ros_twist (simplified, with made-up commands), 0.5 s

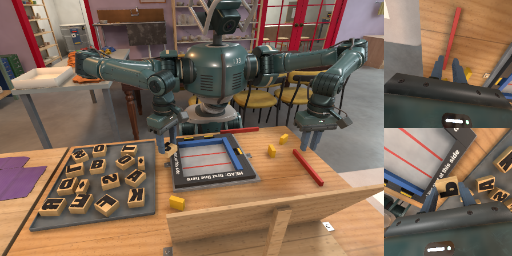R 398 -244 89, 0 0 -100, 77 -64 0, 49. L 459 210 75, 0 0 -100, -5 -100 0, 22. Base. Camera 978 -230 482, -86 10 -50, 13 99 -2

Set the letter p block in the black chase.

right_twist: {linear: {x: 0.104, y: 0.114, z: -0.023}, angular: {x: 0.02, y: -0.01, z: 1.26}}
right_gripper: {position: 0.042}
left_twist: {linear: {x: 0.000, y: 0.000, z: 0.000}, angular: {x: 0.00, y: 0.00, z: 0.00}}
left_gripper: {position: 0.022}
cmd_vel: {linear: {x: 0.000, y: 0.000}, angular: {z: 0.000}}
